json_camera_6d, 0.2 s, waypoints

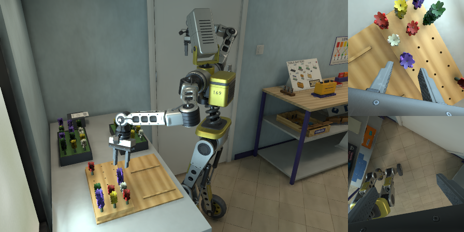R 115 -462 1902, 0 91 41, 45 -37 81, 110. L -239 215 1178, -10 98 18, -93 -15 33, 48. Base. Camera 839, 0 -91 -41
{"right": {"position": [0.115, -0.462, 1.902], "rotation": [-0.893, -0.187, 0.409, 0.450, -0.368, 0.814], "gripper": 0.110}, "left": {"position": [-0.239, 0.215, 1.178], "rotation": [-0.348, 0.136, -0.928, -0.933, -0.151, 0.327], "gripper": 0.048}, "base": [0.000, 0.000, 0.000]}

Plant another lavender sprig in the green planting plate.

{"right": {"position": [0.115, -0.462, 1.902], "rotation": [-0.893, -0.187, 0.409, 0.450, -0.369, 0.813], "gripper": 0.110}, "left": {"position": [-0.239, 0.246, 1.181], "rotation": [-0.341, 0.137, -0.930, -0.936, -0.147, 0.321], "gripper": 0.048}, "base": [0.000, 0.000, 0.000]}
